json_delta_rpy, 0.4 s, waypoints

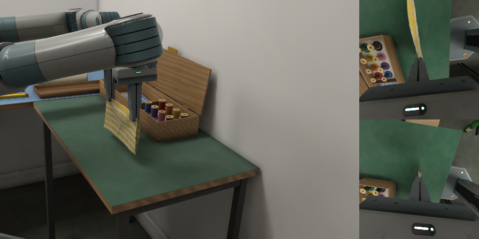R 502 -248 914, 3 -1 -100, -100 1 -3, 2. L 503 -54 915, 4 0 -100, -100 1 -4, 2. Base. Camera -29 -1290 1382, 52 77 -37, 84 -53 8

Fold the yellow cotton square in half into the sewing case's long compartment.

{"right": {"position": {"x": 7.5, "y": 64.3, "z": -0.1}, "rotation": {"roll": 0.3, "pitch": -1.0, "yaw": -0.1}, "grip": 0.02}, "left": {"position": {"x": 7.3, "y": 63.9, "z": -0.3}, "rotation": {"roll": 0.2, "pitch": -0.5, "yaw": 0.0}}}
